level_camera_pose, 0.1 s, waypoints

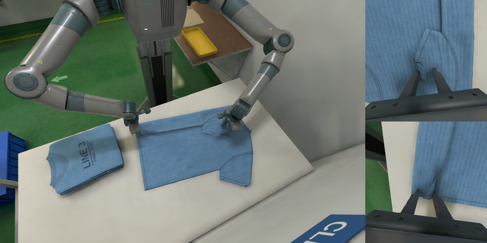R -222 894 430, -2 100 9, 27 9 -96, 44. L 301 893 450, -1 100 7, -27 -7 96, 44. Base. Camera 921, 4 87 49, 100 -5 0
R444724357498600509527509404044 L575723363499600507473493596044 B500500500

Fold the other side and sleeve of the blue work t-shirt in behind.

R446724351500600501527501404044 L577724356499600501473499596044 B499500500
